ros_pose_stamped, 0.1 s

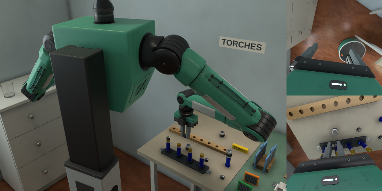R 319 -233 886, 0 0 -100, -25 -97 0, 18. L 453 479 993, 0 0 -100, 0 -100 0, 110. Base. Camera -763 -580 1661, 79 42 -44, 45 -89 -4
right_pose: {position: {x: 0.3192, y: -0.2333, z: 0.8861}, orientation: {x: -0.992, y: 0.124, z: -0.002, w: 0.000}}
right_gripper: {position: 0.0181}
left_pose: {position: {x: 0.4531, y: 0.4788, z: 0.9932}, orientation: {x: 1.000, y: 0.000, z: -0.001, w: 0.001}}
left_gripper: {position: 0.1100}
base: {forward: 0.0000, left: 0.0000, turn_left: 0.000}

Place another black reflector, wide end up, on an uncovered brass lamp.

right_pose: {position: {x: 0.2764, y: -0.2251, z: 0.8934}, orientation: {x: -0.992, y: 0.124, z: 0.000, w: 0.000}}
right_gripper: {position: 0.0151}
left_pose: {position: {x: 0.4531, y: 0.4790, z: 0.9931}, orientation: {x: 1.000, y: 0.000, z: -0.002, w: 0.001}}
base: {forward: -0.0001, left: 0.0000, turn_left: 0.000}
